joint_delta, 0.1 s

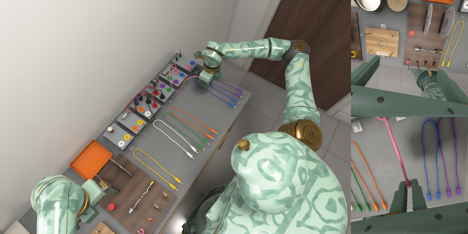R joints 120 60 -111 103 -113 102 4, 499 -327 122, -3 0 -100, 11 -99 -1, 11. L joints -4 125 37 111 164 -112 75, 416 329 314, 0 0 -100, 0 -100 0, 110. Torso joints 238. Base. Camera 215 219 974, 30 -34 -89, -74 -67 0

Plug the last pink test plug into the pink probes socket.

R519542497472497401446489 L502501500499502498501500 T499 B500500500
